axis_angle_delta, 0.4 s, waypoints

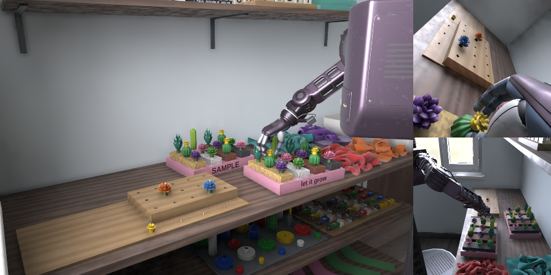R 289 -412 887, 11 0 -99, 88 46 10, 26, tips 12 20 104, 20 58 105, 5 59 106, -8 35 50, -18 34 45. Base. Camera 198 674 1227, 26 -93 -26, -96 -27 -2

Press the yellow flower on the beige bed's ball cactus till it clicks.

position: 0.1 0.0 2.2; rotation: -0.02 1.00 0.09 5.1; gripper: 3.0; thumb: 0.1 -0.2 0.0; index: 0.0 0.2 0.0; middle: 0.0 0.2 0.0; ring: 0.0 0.0 0.3; little: 0.0 -0.1 0.3
base: 0.0 0.0 0.0
